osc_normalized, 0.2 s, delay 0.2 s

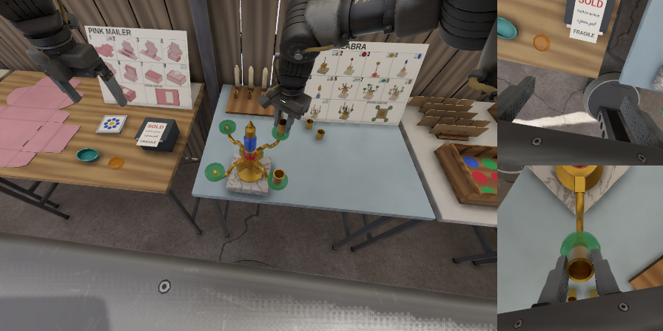R 565 -40 188, 1 1 -100, 55 84 1, 29. L 474 422 314, 0 0 -100, 0 -100 0, 110. Base. Camera 120 9 635, 54 7 -84, 12 -99 0

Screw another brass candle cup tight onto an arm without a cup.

[-0.004, 0.000, -0.012, 0.000, 0.002, -0.340, 1.00, 0.000, 0.000, 0.000, 0.000, 0.000, 0.000, -1.00, 0.000, 0.000, 0.000]
